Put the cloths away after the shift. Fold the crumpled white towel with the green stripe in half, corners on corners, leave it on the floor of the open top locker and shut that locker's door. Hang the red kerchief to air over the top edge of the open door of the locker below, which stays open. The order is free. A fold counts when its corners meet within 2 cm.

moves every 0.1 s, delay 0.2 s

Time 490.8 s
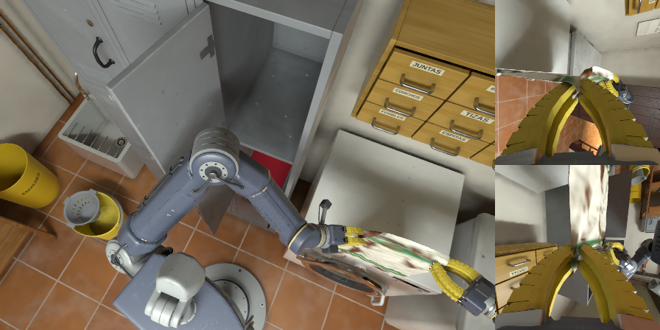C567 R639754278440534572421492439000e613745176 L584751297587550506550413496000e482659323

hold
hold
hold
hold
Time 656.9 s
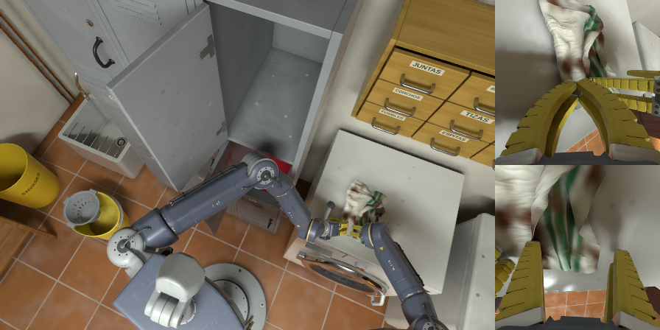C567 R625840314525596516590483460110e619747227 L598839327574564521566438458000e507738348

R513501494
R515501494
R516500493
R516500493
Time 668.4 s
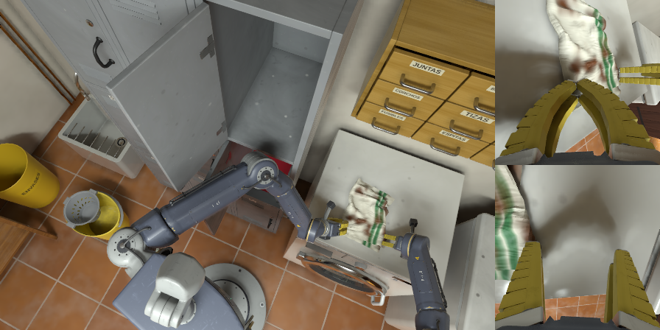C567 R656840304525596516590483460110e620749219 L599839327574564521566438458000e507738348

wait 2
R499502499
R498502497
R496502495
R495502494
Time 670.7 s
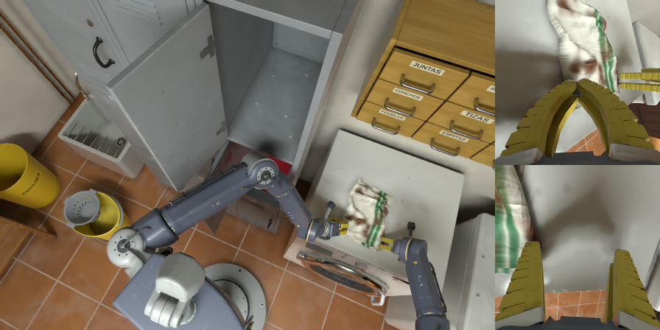C567 R654840302524596516590484460110e620749216 L598839327574564521566438458000e507738348

R496488499503500498500
R490487496507499496500
R482491492512498494500
R477494491515498493500
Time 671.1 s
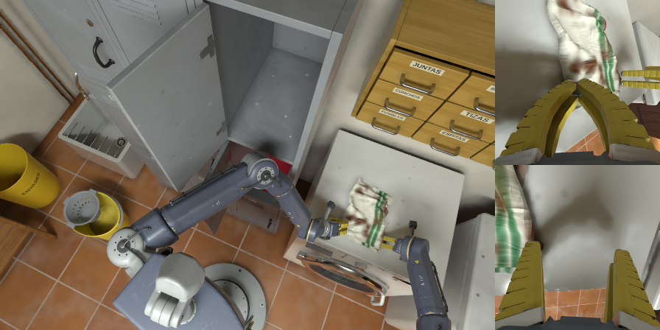C567 R653837301526595518590483459110e620747211 L599839327574564521566438458000e507738348

R478497492513498494500
R483498494510498496500
R492499498506498498500
R498500499
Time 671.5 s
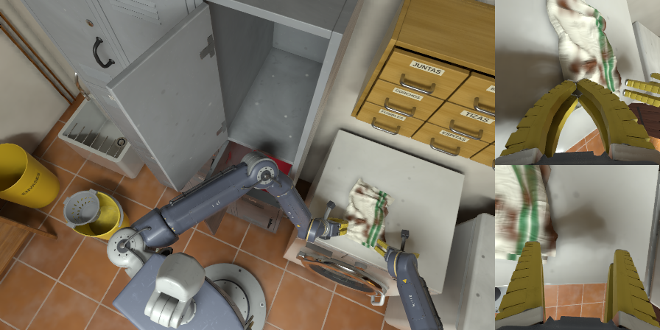C567 R645834298534587536589482459110e618749197 L599839327574564521566438458000e507738348

hold
hold
hold
hold
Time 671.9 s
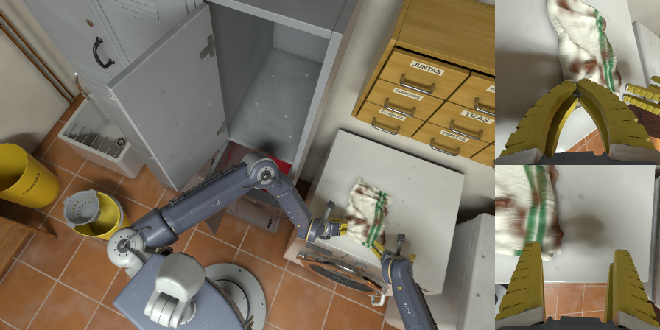C567 R643834298535585539590482459110e618750195 L598839327574564521566438458000e507738348

R501503500 L500501499
R502505500 L501497499
R503509500 L507493500499499500500
R504510500 L512490501497497499500
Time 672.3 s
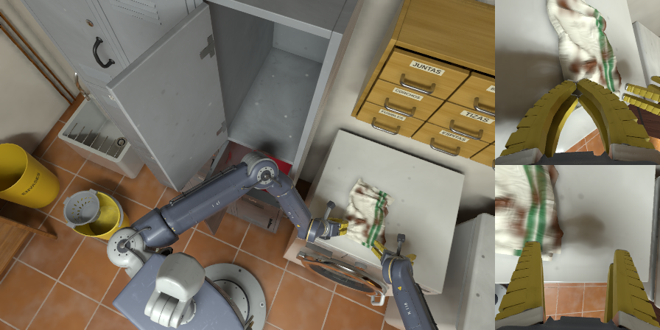C567 R644835298535585539590482459110e618750196 L598839326574564521566438458000e507737348

R504510501 L513496501497497499500
R503507501 L511504501497497499500
L507508501
L503507500
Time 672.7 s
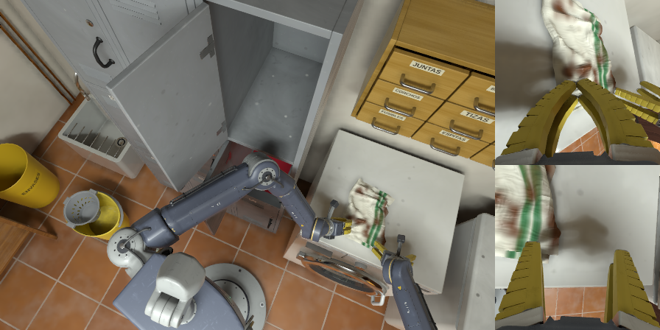C567 R645838298535585539590482459110e618752197 L603837327573565521567436462000e509737345

hold
L499501500
hold
hold
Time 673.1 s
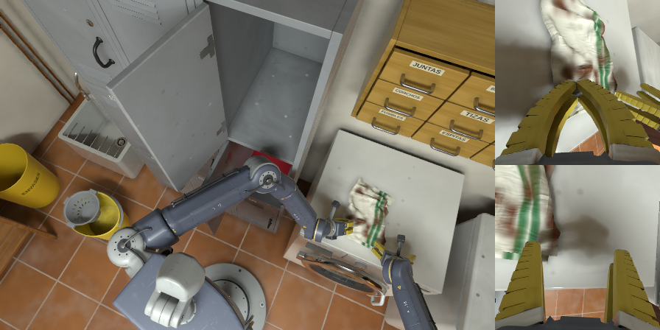C567 R645839298535585539590482459110e618752197 L604839327574564521567435464000e509739345

L500501500
R500502500
R500505500
R500506500
R500506499
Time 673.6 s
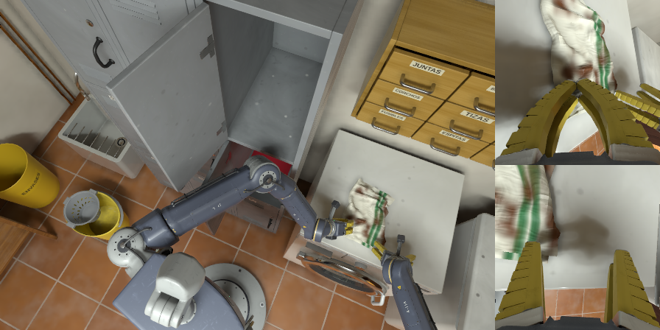C567 R645839298534585539590483459110e618752197 L604839327574564521567435464000e509739345

hold
hold
hold
hold
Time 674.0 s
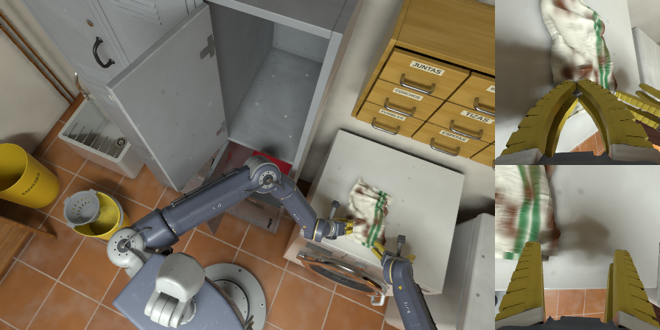C567 R645839298533585540590484459110e618752197 L604839327574564521567435464000e509739345

L500502500
hold
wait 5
L499502500
L497502500
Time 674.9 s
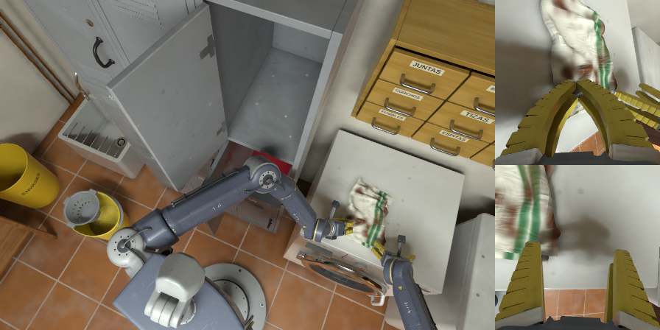C567 R645839298533585540590484459110e618752197 L604839327574564521567435464000e509739345

L495502500
L494502501
L494502500
L494502500
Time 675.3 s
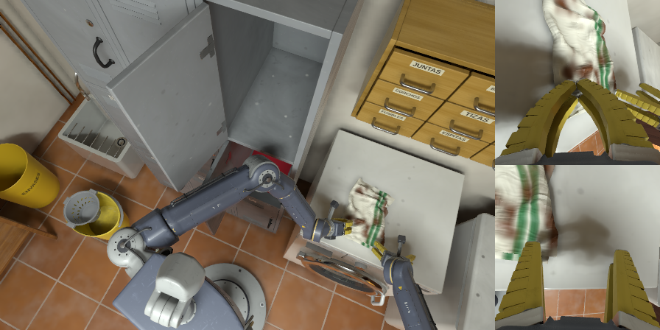C567 R645839298533585540590484459110e618752197 L603839327574564521567435464000e508739346

L493502500
L493502501
L494502501
L496502501
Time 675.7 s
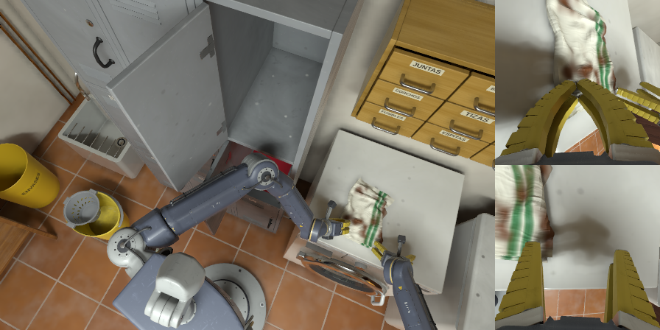C567 R645839298533585540590484459110e618752197 L600839327574564521567435464000e507739348

R501506499
hold
hold
L499500500
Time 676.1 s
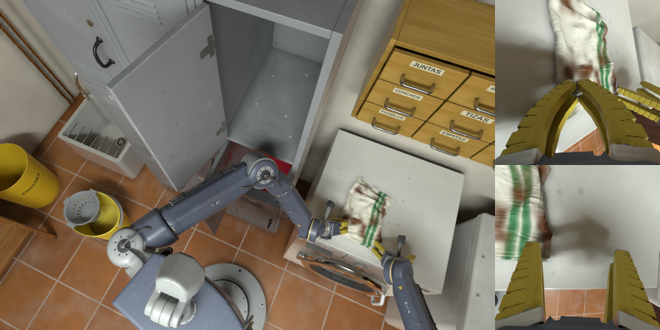C567 R645839298533585540590484459110e618752197 L599839327574564521567435464000e507739348

R500505499 L499497500500500500510
R500502499 L498492500500500500507
R500498500 L497486499500500501510
R501493501 L491479497501501501500
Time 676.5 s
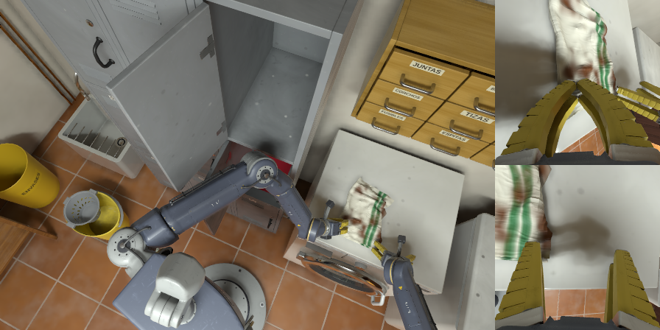C567 R645839298533586540590484459110e618752196 L599838327574564521567435464000e506737349

R501489505 L484474495501501502510
R502489517 L477470495501500502500
R503493528 L473468493501500503514e491462504
R503499532 L472467493502501503500e489461503
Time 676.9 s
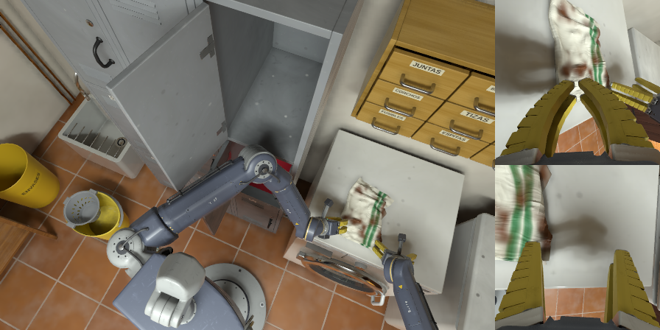C567 R646836301534585539590483459110e618751199 L592827325572566521568437463009e505725350

R502503527 L474469493502501503500
R502507515 L481477494
R501510505 L487485497500500502500
R501510500 L494493499
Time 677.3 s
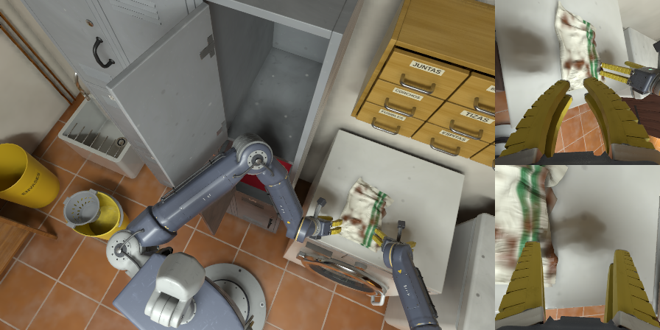C567 R647837311534585539590482459110e619753209 L582815322570568522570440461022e501710350

R500507500 L498497499
hold
hold
hold
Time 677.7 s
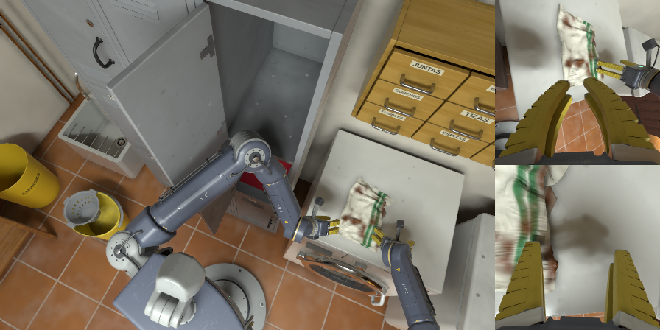C567 R647839312534585539590483459110e619754209 L580813322570568522570441461022e500707350

hold
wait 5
R502503497
R503503494
R506503490
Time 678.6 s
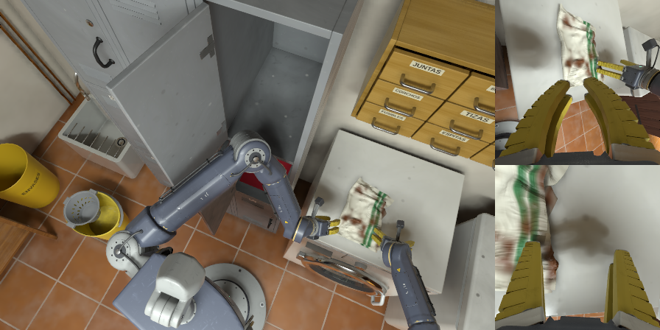C567 R647839311534585540590483459110e619754209 L580813322570568522570441461022e500707350

R508503486
R510503483 L500500501
R510503482
R510503482
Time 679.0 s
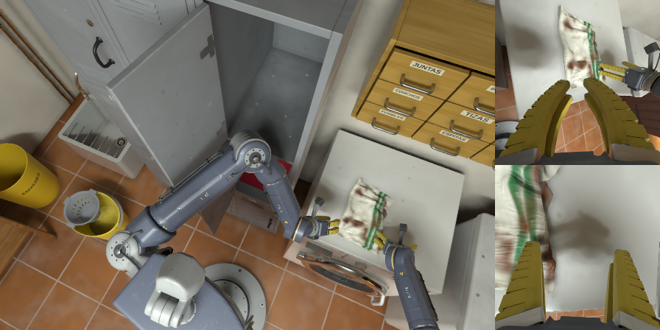C567 R650839307534585540590483459110e619754207 L580813322570568522570441461022e500707350

R511503482
R511502482
R511502482499500499500
R511502482
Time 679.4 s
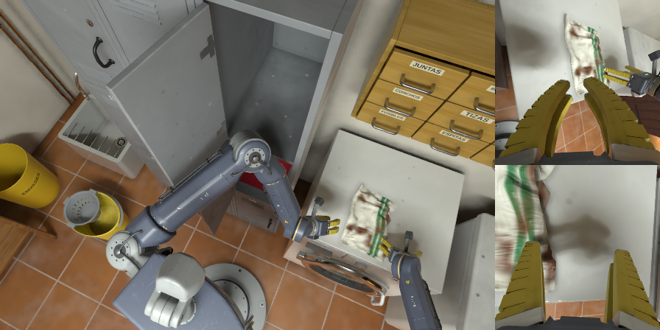C567 R654839300534585540590483459110e618753199 L580813322570568522570441461022e500707350

R511502482
R510502483
R509502484
R508502487
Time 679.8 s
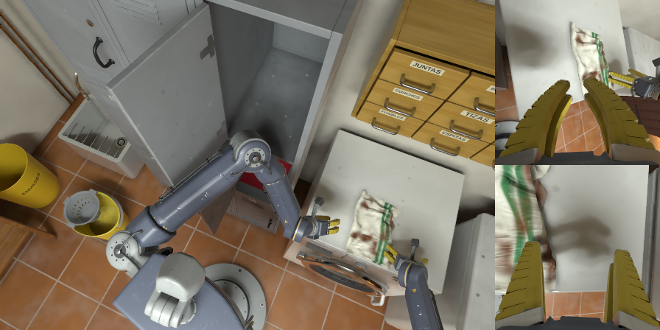C567 R658839293534586539590484459110e618752194 L580813322570568522570441461022e500707350

R506502491
hold
R501502498
hold
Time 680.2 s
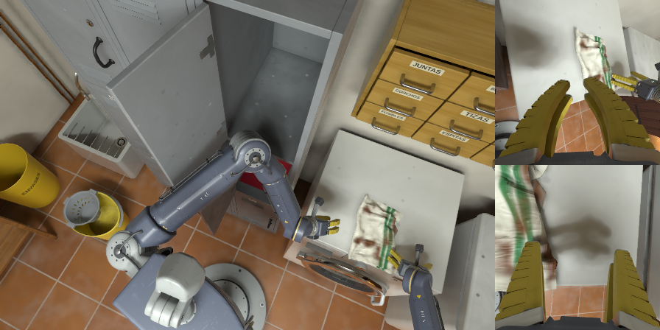C567 R660839289534585539590483459110e617752191 L580813322570568522570441461022e500707350

hold
R500502497499501499500
R499502495499502499500
R498502494500503499500
R498502493500503499500
R498502492499504499500e500497496
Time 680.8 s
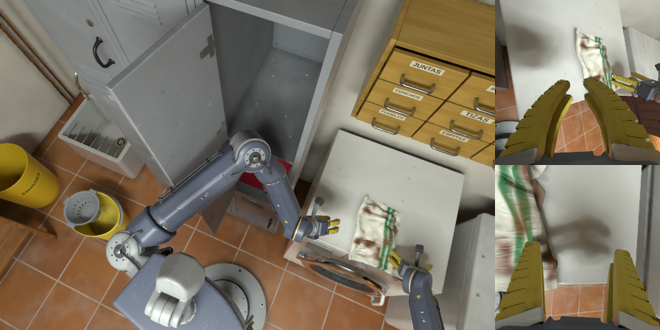C567 R660839288535586539589483457110e617752190 L580813322570568522570441461022e500707350

R498502492499504499500
R498502493499503499500
R498503494500502500500
hold
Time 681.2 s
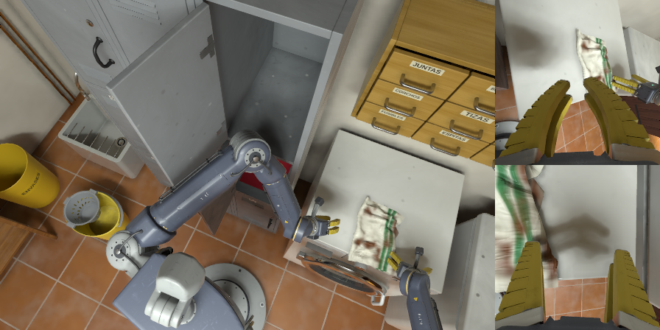C567 R659839286537585537586483453110e617751189 L580813322570568522570441461022e500707350

hold
R500502499499500499500
hold
hold
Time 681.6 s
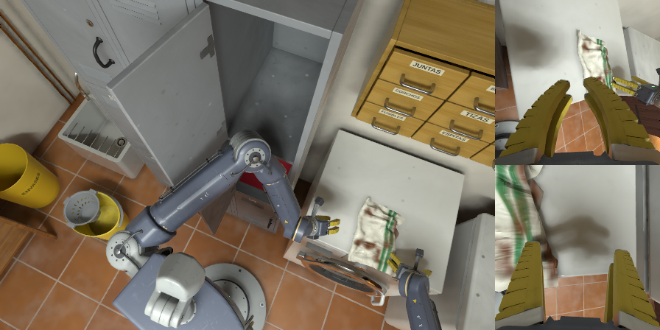C567 R659839285537585537586484451110e616751188 L580813322570568522570441461022e500707350

R499500499
R499497499
R500491499
R500486499500499499495
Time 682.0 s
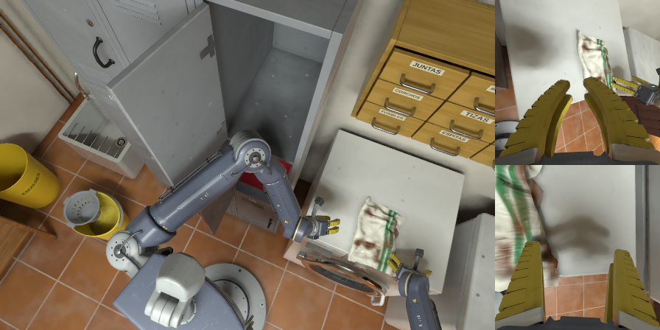C567 R658839285537585536586483451110e616751188 L580813322570568522570441461022e500707350

R498485498501497498500
R496487497502494497491
R495491495503490495500
R493493493503486493495
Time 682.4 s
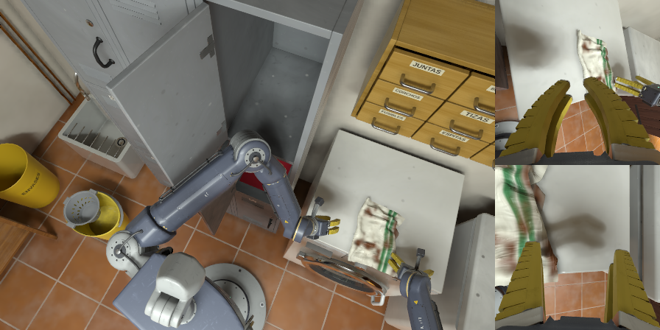C567 R658834284538584538587482454106e616749184 L580813322570568522570441461022e500707350

R492495491504484492500
R491496491505484492495
R490496491505484491500
R490496490505484491495
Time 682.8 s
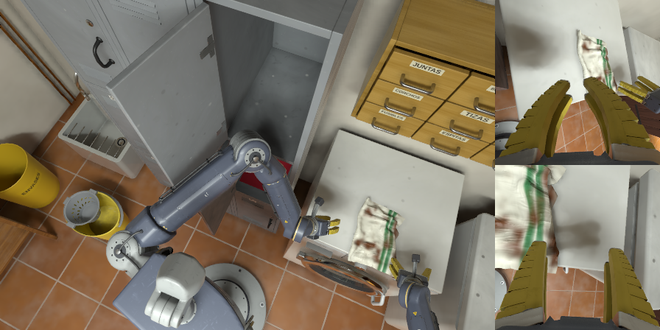C567 R655831281538578549592474471095e612748175 L580813322570568522570441461022e500707350

R491495491505484492500
R491496490505484492494
R491496491505484492500
R491496491505484492495
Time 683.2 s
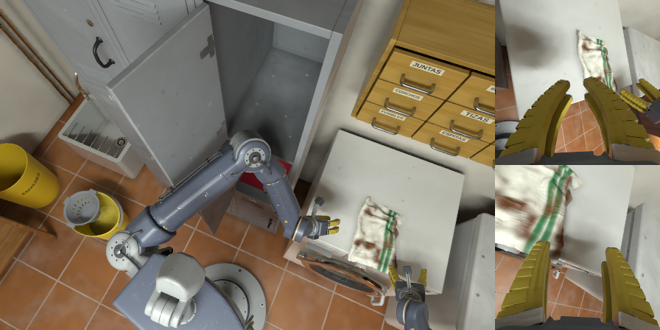C567 R651829277534570563593464490087e609747166 L580813322570568522570441461022e500707350

R490496491505484492500
R490497492504485492495
R494498494503490494500
R498500498502495496500
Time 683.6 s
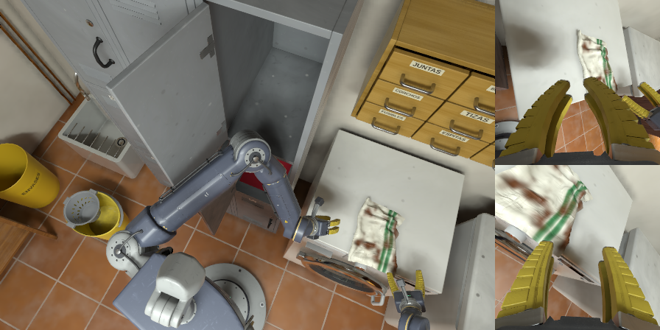C567 R647827273526561574587452509078e606745160 L580813322570568522570441461022e500707350

R498501499501498498500
R498501499501499498500
R498501498501499498500
R498501499501498498500
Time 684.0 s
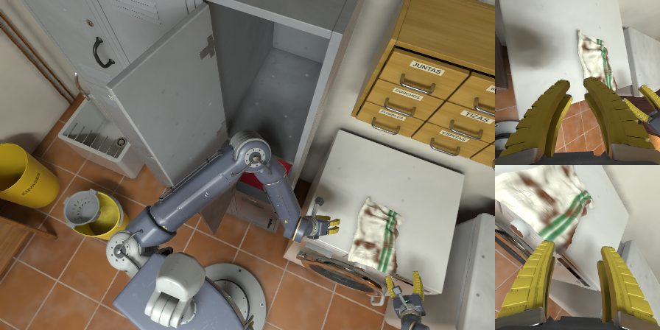C567 R645827272524558578584447514076e605745159 L580813322570568522570441461022e500707350

R498501500501498498500
R498501500501499498500
R498501499501499498500
R498501498501499497500e497506495
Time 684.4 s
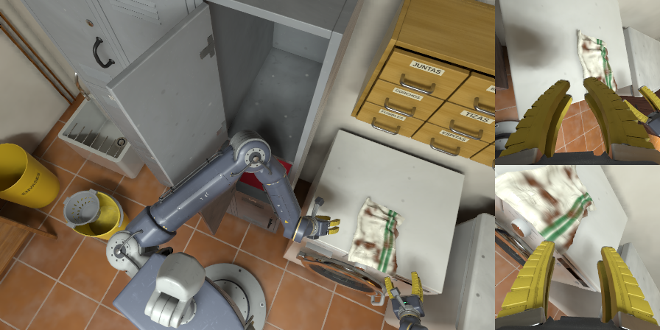C567 R645827272523557579582445515076e605746158 L580813322570568522570441461022e500707350

R498501498501498497500e496506495
R498501498501499498500e497506495
Re497504496
hold
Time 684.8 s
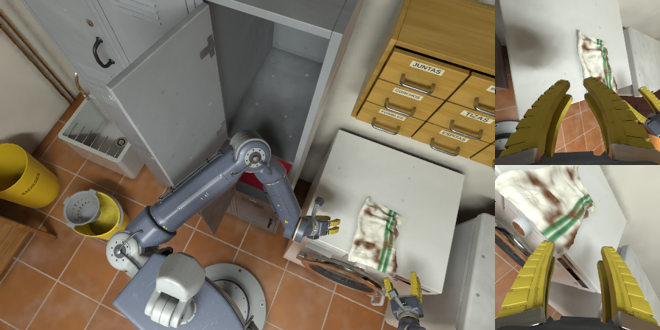C567 R643828271523555580580442517076e604747157 L580813322570568522570441461022e500707350

R501500500
hold
hold
hold
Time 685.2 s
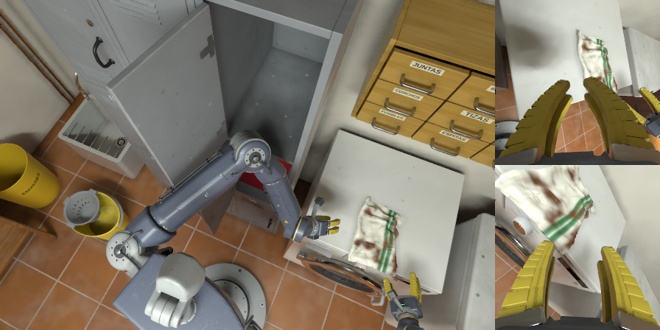C567 R644828271523555580579442517076e603748157 L580813322570568522570441461022e500707350

Re498504498
Re498504498
Re498504497
Re498505497
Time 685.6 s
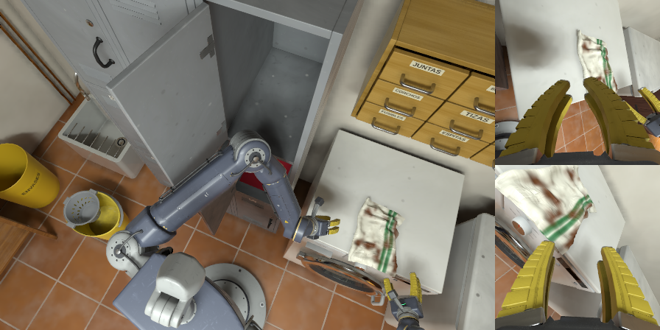C567 R644828271524555580579442516076e603748157 L580813322570568522570441461022e500707350

Re498505497
Re497506497
Re497507496
Re496508495
Re496510495
Re495511494
Re494513493
Re493515492
Re492518491
Re491521490
Re489525488
R499501500501499498495e486532485
R495505498503498493500e479544479
R491510494505496487492
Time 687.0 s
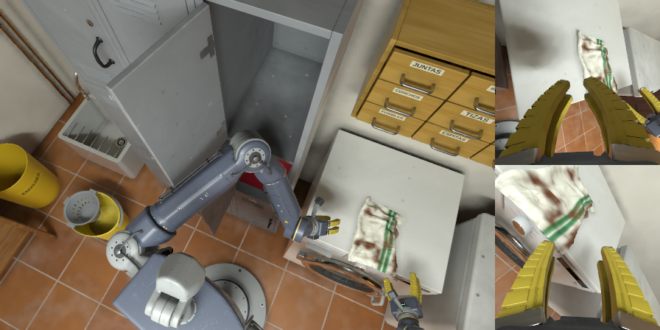C567 R644828271524555580579441516076e603749157 L580813322570568522570441461022e500707350

R490512488507496481500
R491515480509496475500
R492517472510496471494
R494518466511497468491
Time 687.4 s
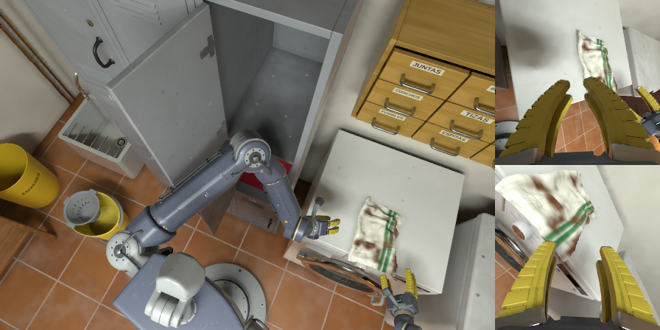C567 R640830276522550583575436519069e600761155 L580813322570568522570441461022e500707350

R495518464511498467500
R494517471510498470496
R491515487508498478500
R493511502507498482497
